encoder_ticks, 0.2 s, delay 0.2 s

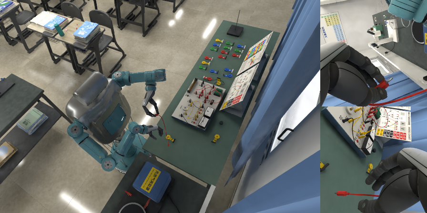R joints 65 13 -63 109 37 -81 -2, 471 46 272, 43 -14 -89, 31 95 0, 28, tips 15 25 124, 24 68 126, 6 68 126. L joints 93 33 -41 103 92 -75 -58, 490 66 581, 77 -29 -57, 35 94 0, 8, tips 15 -34 125, 24 -57 126, 6 -57 126. Torso joints 380. Base. Camera 931 -374 1607, -36 41 -84, 85 51 -12
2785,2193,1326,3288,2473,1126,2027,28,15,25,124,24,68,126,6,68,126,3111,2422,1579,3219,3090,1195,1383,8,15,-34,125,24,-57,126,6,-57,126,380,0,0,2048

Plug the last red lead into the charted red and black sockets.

2739,2183,1287,3182,2467,1264,1931,28,15,25,124,24,68,126,6,68,126,3111,2422,1579,3219,3090,1195,1383,0,15,-44,122,23,-51,124,6,-53,124,380,0,0,2048
